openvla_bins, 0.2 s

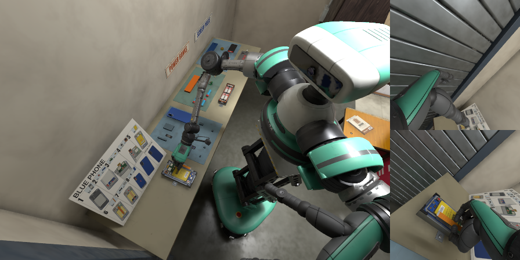R -75 192 1020, -17 66 73, -39 64 -66, 1, tips 18 34 106, 19 56 107, 7 45 65, -10 41 58, -22 41 52. L 99 140 281, -81 -12 58, 47 -72 51, 96, tips 15 12 123, 21 -106 124, 4 -106 125, -13 -107 122, -28 -104 102. Base. Camera 1000, -2 -55 -83

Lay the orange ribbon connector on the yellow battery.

129 145 123 137 144 117 0 128 128 128 128 128 128 128 128 128 128 128 128 128 128 128 128 128 128 128 128 128 255 128 128 128 128 128 128 128 128 128 128 128 128 128 128 128 128 128 128
